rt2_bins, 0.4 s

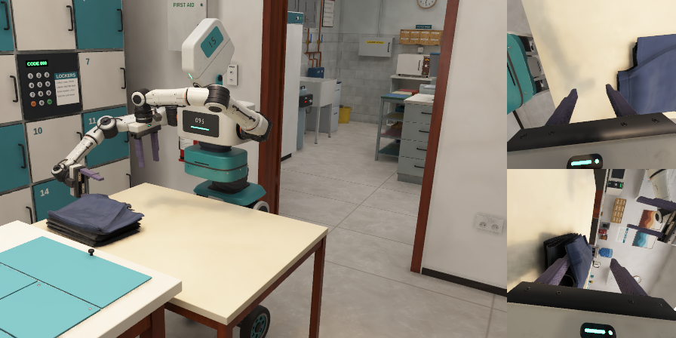R 535 -190 93, 1 100 -9, 0 9 100, 94. L 396 -52 210, -10 -1 -99, 99 6 -10, 70. Base. Camera 1634 1294 725, -79 -54 -29, -57 82 3

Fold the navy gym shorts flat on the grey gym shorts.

0 128 142 128 128 128 131 68 128 128 128 128 128 128 115 128 128 128
